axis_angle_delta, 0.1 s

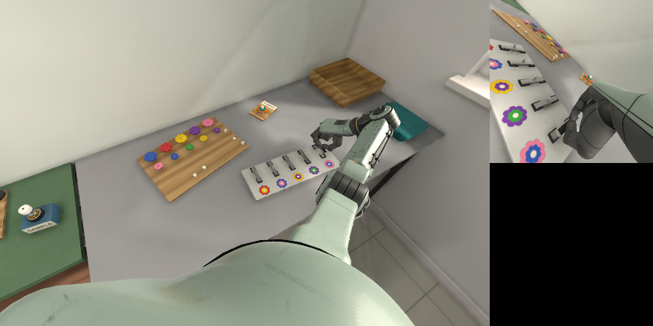R 768 -20 43, 2 9 -100, 27 96 9, 0, tips 23 46 128, 25 65 130, 8 53 76, -13 51 67. Base. Head 24 54. Camera 97 30 741, 54 24 -81, 41 -91 0

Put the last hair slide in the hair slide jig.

position: 0.0 0.0 -1.0; rotation: 0.72 -0.67 -0.20 2.8; thumb: 0.1 0.6 -0.2; index: 0.1 -0.6 -0.3; middle: 0.0 0.0 0.0; ring: 0.0 0.0 0.0
base: 0.0 0.0 0.0
